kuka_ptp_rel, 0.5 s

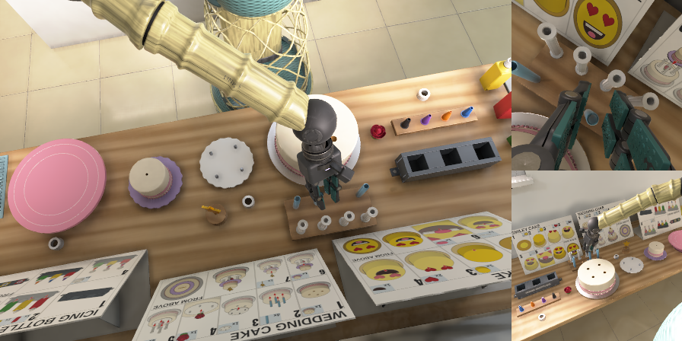R joints 124 22 47 96 -82 -46 55, 871 -44 128, 41 8 -91, 22 -98 1, 27. Torso joints 545. Base. Camera 1046 -216 915, -33 3 -94, 25 97 -6

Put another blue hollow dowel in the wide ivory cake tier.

PTP_REL {A1 -1.14, A2 -0.04, A3 0.34, A4 -0.56, A5 -0.79, A6 -0.01, A7 0.18}
GRIP(0.0)
